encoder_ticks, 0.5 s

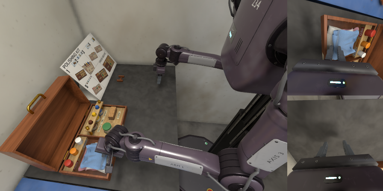R joints -16 -4 10 110 1 -89 -21, 383 -274 889, 9 1 -100, -16 99 -1, 50. L joints 2 12 -6 88 -12 -63 -64, 545 254 871, 42 6 -91, 90 8 42, 14. Torso joints 886. Base. Camera 301 431 1508, 18 -65 -74, -98 -21 -5
1871,1999,2165,3300,2056,1035,1810,50,2070,2187,1980,3046,1908,1328,1320,14,886,0,0,2048

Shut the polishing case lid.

1871,1999,2165,3299,2056,1035,1811,50,2060,2178,2018,3128,1870,1269,1324,19,886,0,0,2048
